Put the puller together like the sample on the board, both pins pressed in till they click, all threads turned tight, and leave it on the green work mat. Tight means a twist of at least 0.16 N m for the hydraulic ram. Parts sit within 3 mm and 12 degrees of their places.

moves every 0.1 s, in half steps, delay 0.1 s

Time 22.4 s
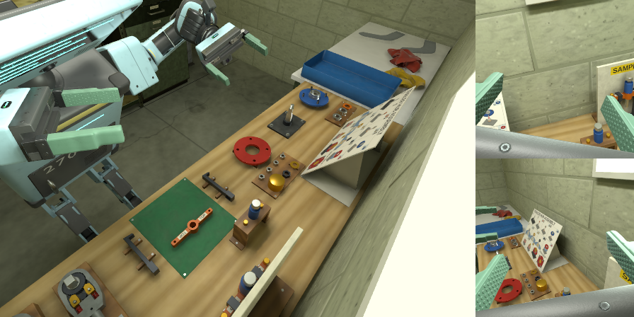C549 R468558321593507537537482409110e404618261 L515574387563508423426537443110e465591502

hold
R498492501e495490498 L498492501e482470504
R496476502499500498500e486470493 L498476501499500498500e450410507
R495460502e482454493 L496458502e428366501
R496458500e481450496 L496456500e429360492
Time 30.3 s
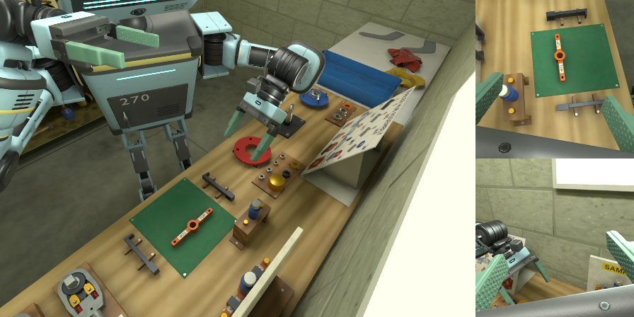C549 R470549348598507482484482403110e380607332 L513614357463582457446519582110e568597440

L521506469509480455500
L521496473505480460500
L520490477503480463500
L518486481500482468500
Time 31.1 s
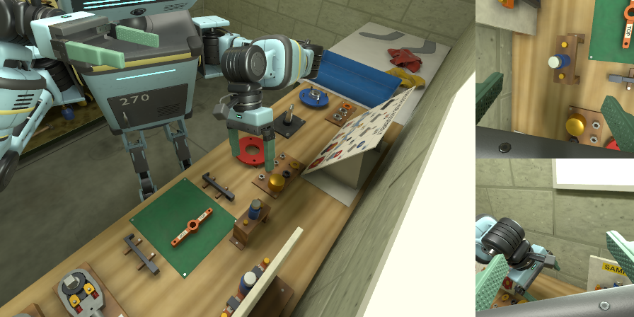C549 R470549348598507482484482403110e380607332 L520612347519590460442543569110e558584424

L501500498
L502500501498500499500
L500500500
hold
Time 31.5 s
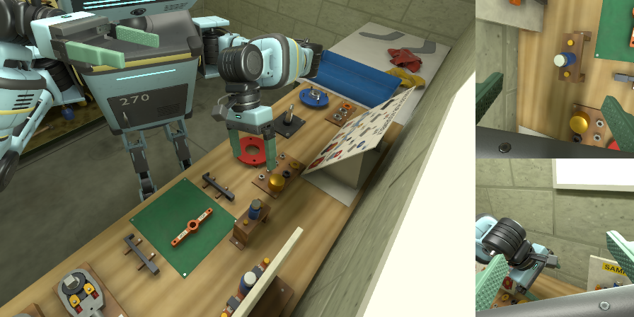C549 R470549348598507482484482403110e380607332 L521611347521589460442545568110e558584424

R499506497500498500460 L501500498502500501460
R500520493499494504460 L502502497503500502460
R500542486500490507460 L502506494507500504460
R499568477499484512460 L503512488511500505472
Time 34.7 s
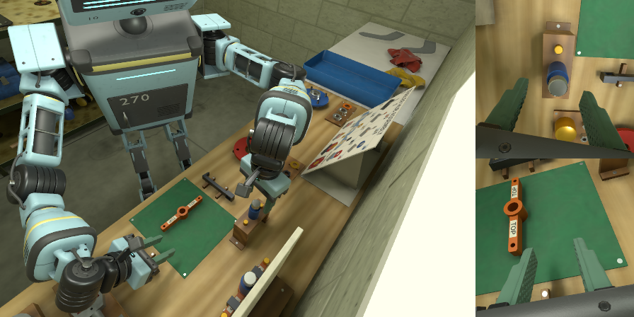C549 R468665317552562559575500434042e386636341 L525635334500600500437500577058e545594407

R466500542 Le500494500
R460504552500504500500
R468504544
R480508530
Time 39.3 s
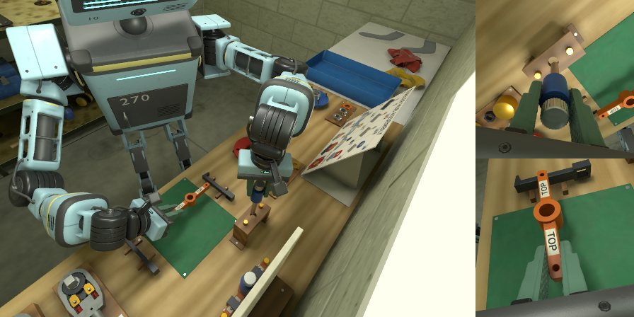C549 R474664343552562559576500434014e380647346 L523627336500600500401500489030e545590408

R518492498 L454488517500426500500
R508496498 L448496520500426500500e501490503
L442500521500424500500e498474503
L441502523500422500500e496474502
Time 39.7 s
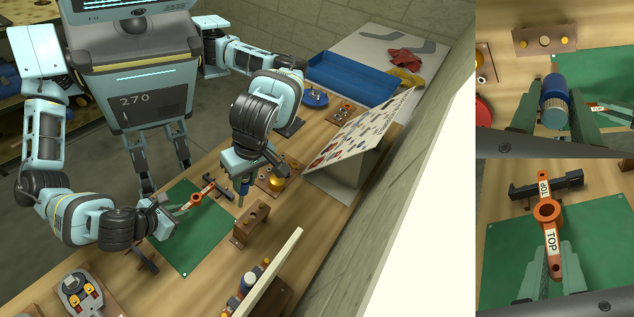C549 R477663342552562559576499435014e383646346 L512626340500600500422500437030e545587408

R499498502 L441502523500424500500
L442504521502424501500
L442504521502424501500
L441504523500424500500
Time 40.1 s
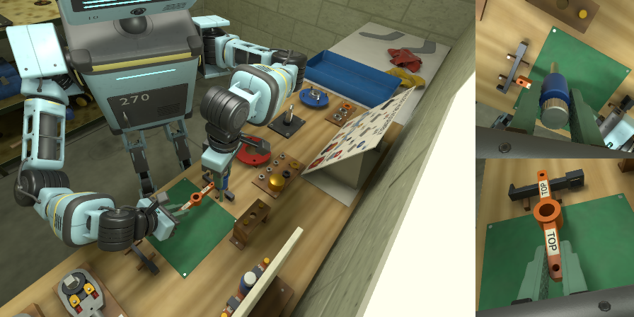C549 R477663342552562559576499435014e383646346 L499627345500600500470500405030e543585407

L441506523500424500500
L444506522500426500500
L448506520500432500500
L461504515500450500500
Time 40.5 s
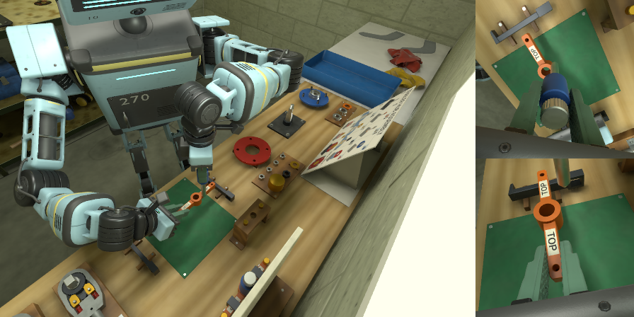C549 R477663342552562559576499435014e383646346 L487629350500600500524500403030e540584405

L473502511502468501500
L488500507502482501500
hold
hold
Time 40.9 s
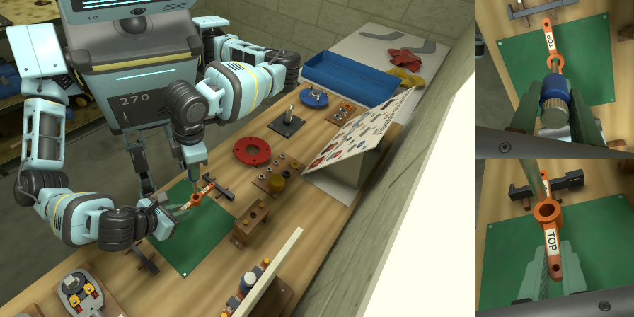C549 R477663342552562559576499435014e383646346 L484630351500600501539501408030e539584404

L500500500497500501500
L500506500
L502514501497500501500
L502522501497498501500
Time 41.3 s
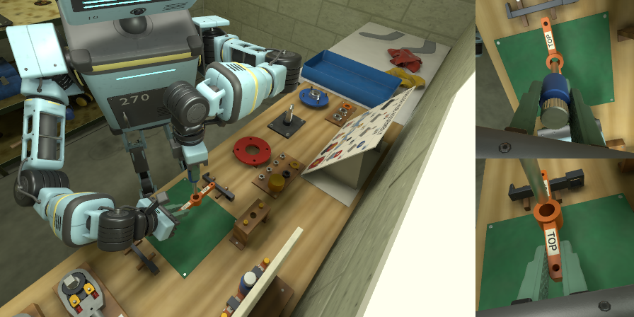C549 R477663342552562559576499435014e383646346 L484632351500600499539499408030e540585405

L500534500
L500544500500498500500
L500550500
L500550500500498500500e504518501
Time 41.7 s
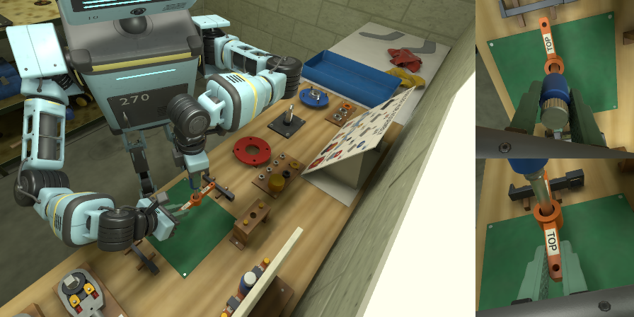C549 R477663342552562559576499434014e383646346 L484641351500600498540499409030e541590404

R500496500503498499500 L500538500
L500524500500498500500
R499498502501500498500
L500502500
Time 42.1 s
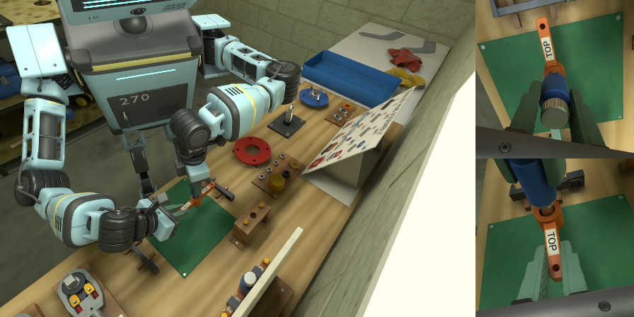C549 R477663342551562560576500435014e383646346 L484648351499600499542499409030e541592404

hold
hold
L497502501499500497500
L497508501
L497512501
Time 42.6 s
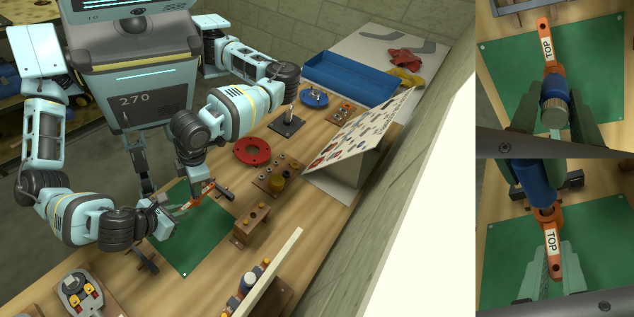C549 R477663342551562560576500435014e383646346 L484649351500600499542499409030e540592404

L500510500500508500500
L500504500501546498500
L501500498501588498500
L500500500499608497500
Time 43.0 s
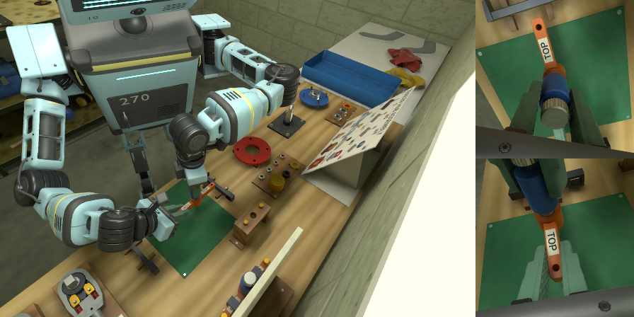C549 R476663342552562559576500435014e383646346 L483650351500600499518499402030e540594404

L500500500499612497500
L501500498499612497500
L499500497499612497500
L499500497499612497500
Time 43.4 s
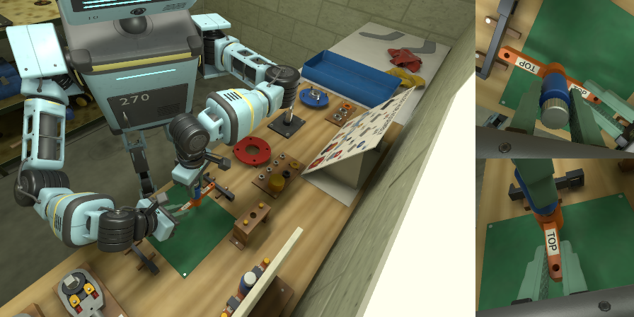C549 R477663342552562559576500434014e383646346 L483650351500600499438499421030e541595404

L498500499499612497500
L498500499499612497500e498494499
R501496503 L498500499499612497500
L498500499499612497500
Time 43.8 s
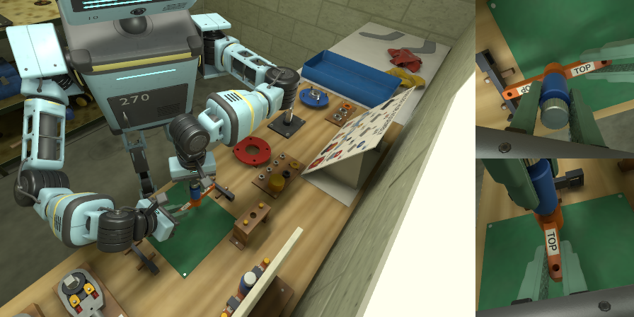C549 R476663342552562559576499435014e383646346 L483651351500600499400500495030e541595403

L498500499499614497500
L498500499499618497500
L498500499499618497500
L498500499499618497500
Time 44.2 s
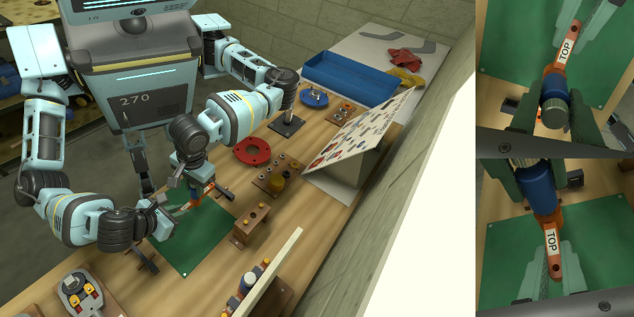C549 R476663342552562559576499435014e383646346 L483651351500600499432500573030e540597403

L497500501499618497500
L497500501499616497500
L497500501501616498500
L497500501501618498500e498498499
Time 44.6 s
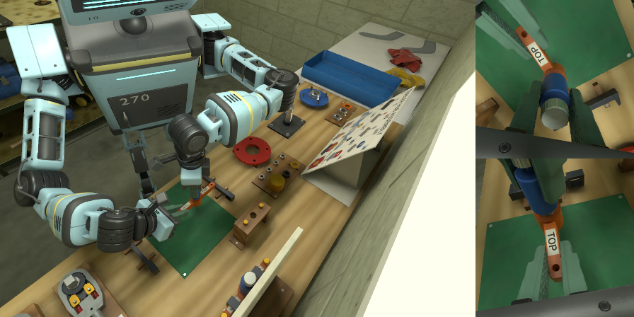C549 R476663342552562559576499435014e383646346 L483651351500600499514501599030e540598403

L499500502501618498500
L499500502500618500500
L500500500500614500500
L500500500499612497500
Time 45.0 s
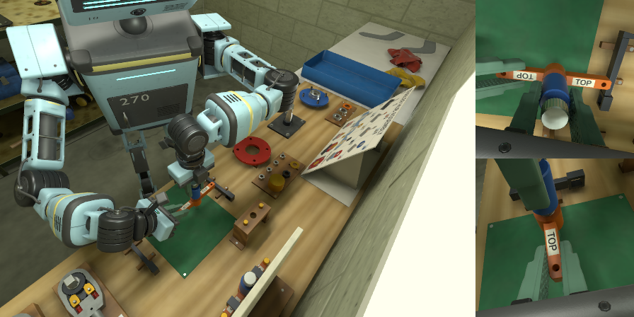C549 R476663342551562560576499435014e383646346 L483651351500600500586500551030e540598403

L500500500499612497500
L500500500501612498500
L500500500501612498500e500496500
L500500500501600498500
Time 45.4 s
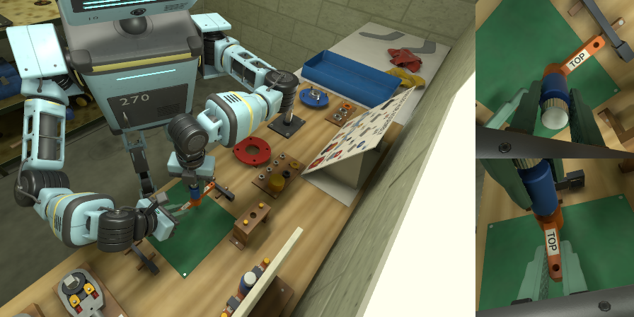C549 R476663342552561560576499435014e383646346 L483651351501600499595499469030e540598403

L500500500500564500500
L500502500500526500510
L500502500500496500500
L500500500500468500500
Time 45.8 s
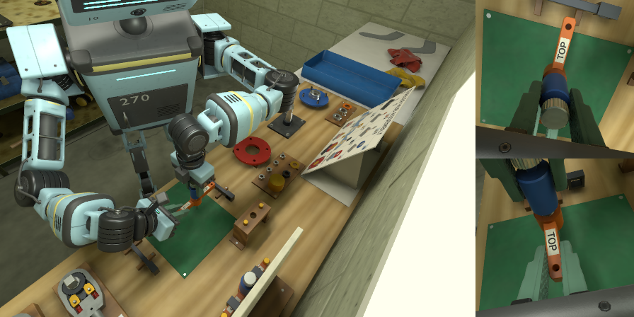C549 R477663342552561560576500435014e383646346 L483651351501600499576499435040e540598403

L500500500499430502500
L500500500499402502500
L500500500500390500500
L500498500500388500500e498492499
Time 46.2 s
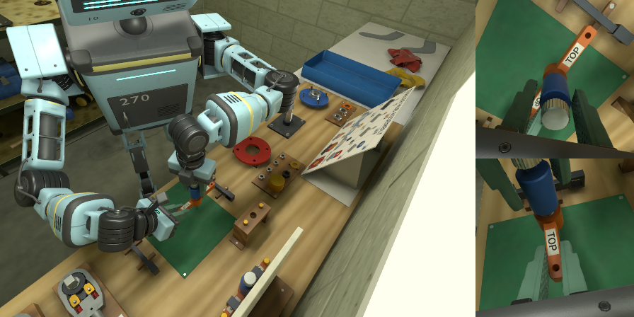C549 R477663342551562560576500435014e383646346 L483651351501600499599499487040e540599403

L500498500499386502500
L500500500499384502500
L500500500499386502500
L498500499499386502500
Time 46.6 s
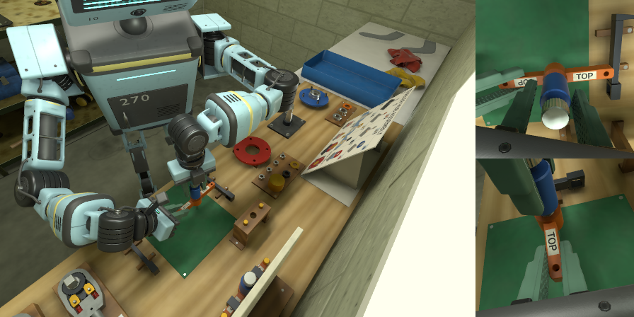C549 R477663342552561560576500435014e383646346 L483651351501600499573500568040e540598403

L500500500499388502500e500494500
L500500500499388502500
L500498500499388502500
L500498500499388502500
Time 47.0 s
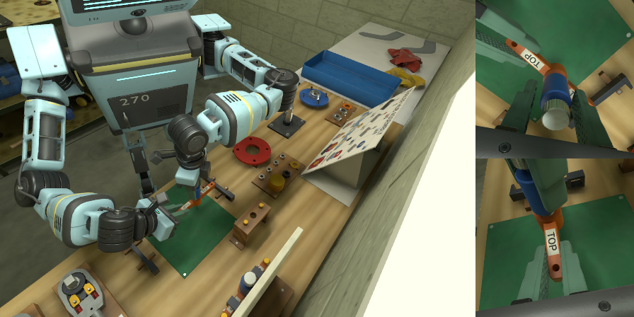C549 R476663342552561560576500435014e383647346 L483651351501600499497501600040e540597403

L500500500499388502500
L500500500499390502500e500494500
L500500500499390502500
L500500500499388502500
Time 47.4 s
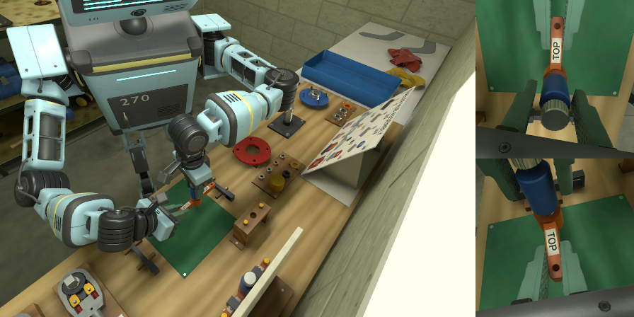C549 R477663342552561560576500435014e383647346 L483651351501600499423501564040e540596403

L502500501499388502500
L502500501501388503500
L500500500501388503500e497492498
L500500500500388500500
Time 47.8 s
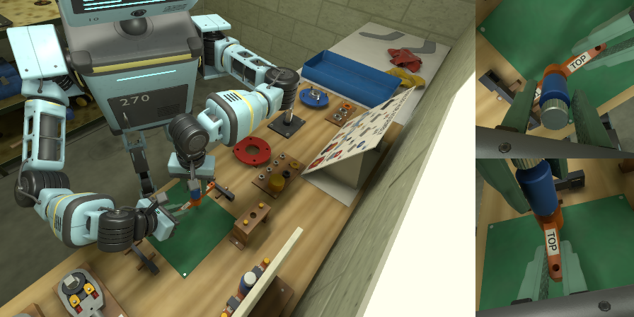C549 R477663342552561560576500435014e383647346 L483651351500600499401500484040e541596403

L499500502500388500500
L499500502499390502500
L500500500499390502500
L500500500499388502500
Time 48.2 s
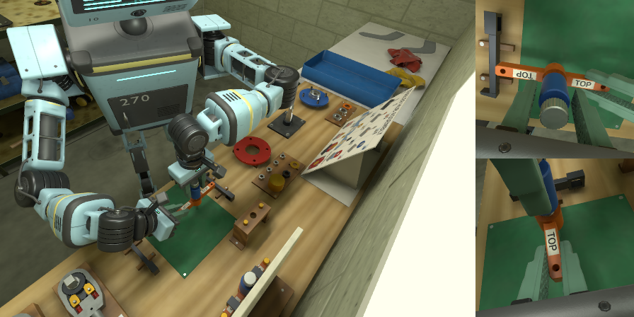C549 R477663342552561560576500435014e383647346 L483651351501600499447499415040e540595403

L498500499501388503500e499488502
L500498500501388503500
L500498500500396500500
L500502500500436500500
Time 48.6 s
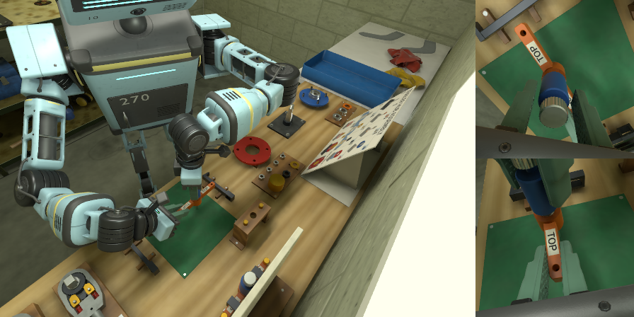C549 R477663342551562560576500435014e383646346 L483650351500600499528499404040e540593403

L500500500500478500500
hold
hold
L500500500500548500460
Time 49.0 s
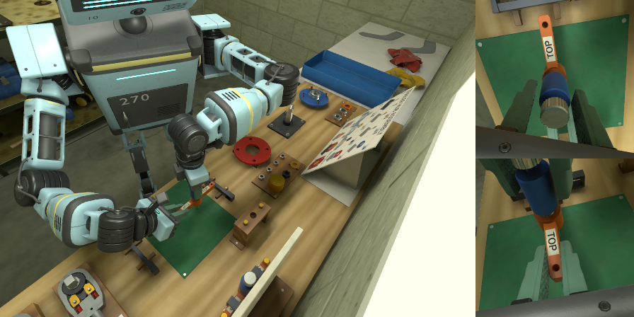C549 R476663342552561560576500435014e383646346 L483651351501600499546499411040e540593403

L500500500500596500500
L500500500501612498500
L501500498499612497500
R500498500 L500500500499612497500
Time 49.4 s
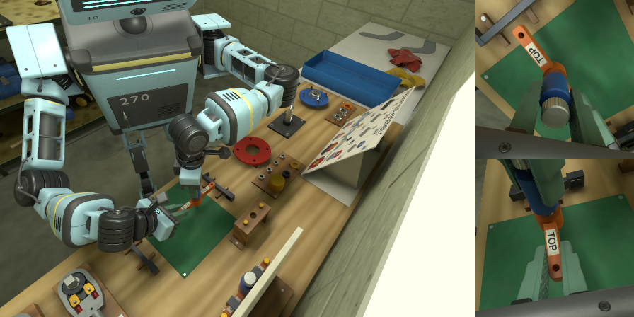C549 R477663342552561560576500435014e383646346 L483651351500600499480499402029e540595403

L500500500501612498500
L501500498501612498500
L501500498499612497500
L500500500499612497500
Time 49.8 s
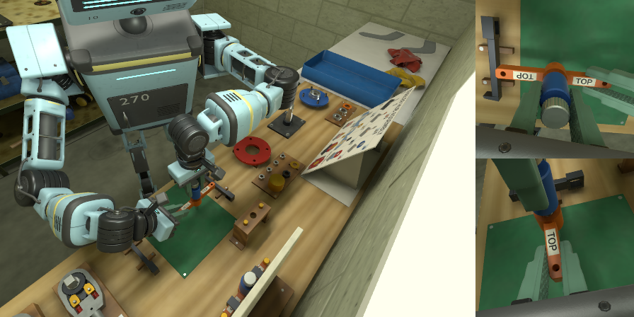C549 R477663342552561560576500435014e383646346 L483651351500600500413500450029e540596403

L500500500499614497500e500496500
L500500500501614498500
L498500499500612500500
L498500499498612499500
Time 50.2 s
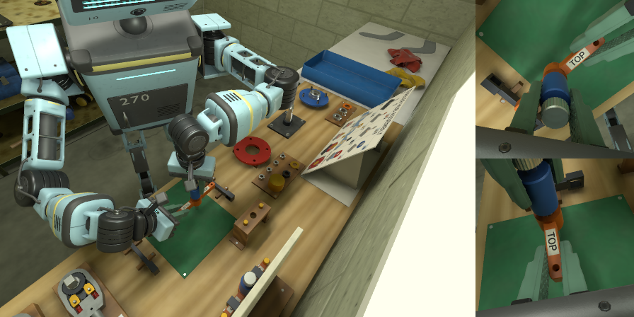C549 R476663342552561560576499435014e383646346 L483651351500600500406501533029e540596403

L498500499498612499500
L498500499500612500500
L498500499500614500500
L498500499498614499500
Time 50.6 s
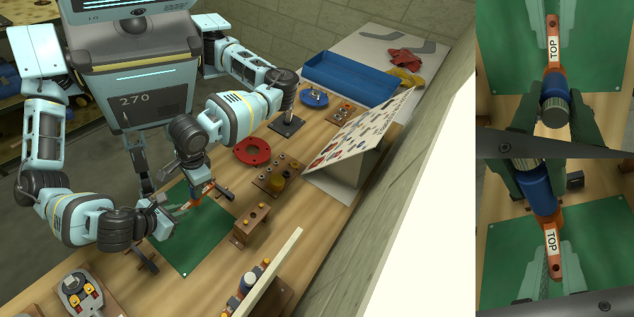C549 R476663342552561560576499435014e383646346 L483651351501600500463500593029e540597403

L498500499498614499500
R502498501 L498500499500612500500e500496500
L498500499500612500500
L499500502500612500500
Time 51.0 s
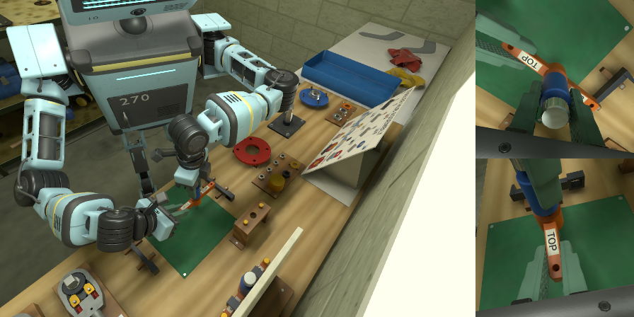C549 R476663342552561560576499435014e383646346 L483651351501600499546500589029e540597403

L499500502500614500500
L499500502500614500500
L500500500501612498500
L500500500501612498500
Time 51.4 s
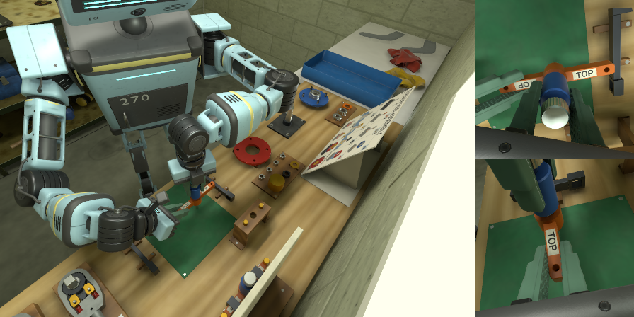C549 R477662342551562560576500435014e383646346 L483651351500600499597500523029e540598403

L500500500501612498500
L500500500500612500500e502496501
L500500500500586500500
L500500500500548500511
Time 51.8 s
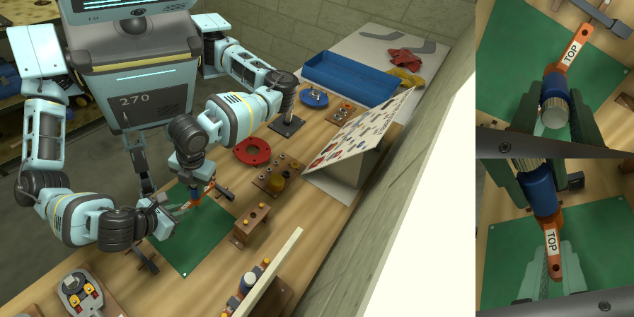C549 R477662342552561560576500435014e383646346 L483651351500600499583499444029e540598403

L500500500500516500500
L500500500500492500500
L500500500500454500500
L500500500500414500500
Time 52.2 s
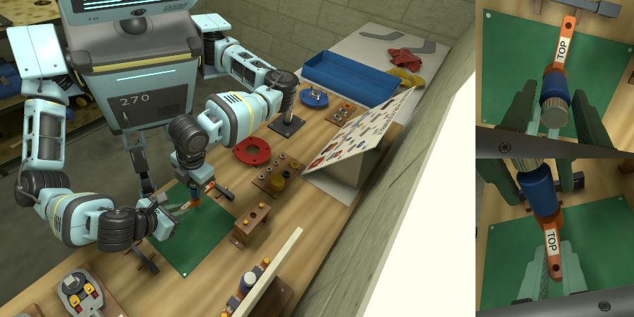C549 R477662342552561560576500435014e383646346 L483651351500600499580499440040e540598403

L500500500499394502500
L500500500499388502500
L500500500499386502500
L500500500499388502500e500492500
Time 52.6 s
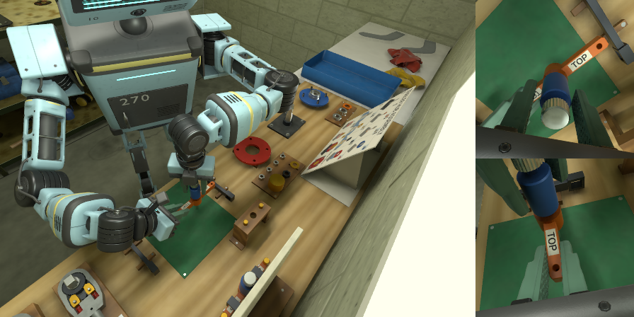C549 R477662342552561560576500435014e383646346 L483651351500600499599500516040e540598403

L500500500499388502500
L500498500499388502500
L500500500501388503500
L500500500501388503500
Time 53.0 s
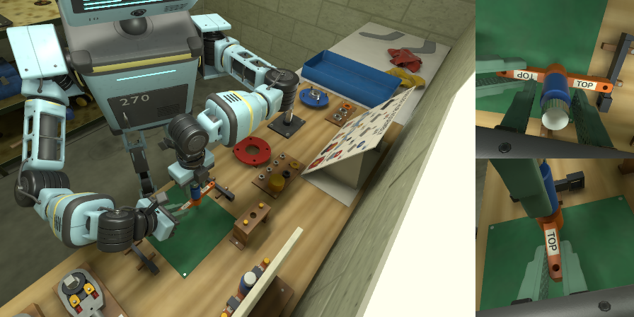C549 R477662342552561560576500435014e383646346 L483651351501600499553501585040e540597403

L500500500500388500500
L500500500500388500500
L500500500499388502500e500494500
L500500500499388502500
